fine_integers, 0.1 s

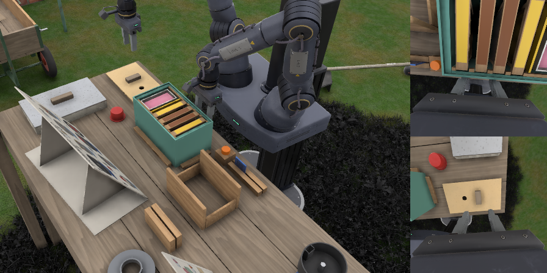R 408 -338 183, 0 0 -100, 11 -99 0, 45. L 322 58 109, 5 1 -100, 11 -99 0, 49. Base. Camera 903 936 1049, -40 -59 -71, -85 52 4
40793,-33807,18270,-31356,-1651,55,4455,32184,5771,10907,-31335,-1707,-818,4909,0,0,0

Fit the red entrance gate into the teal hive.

40808,-33803,18266,-31359,-1651,59,4455,32353,5791,10555,-31339,-1711,-818,4326,-1,-1,-2
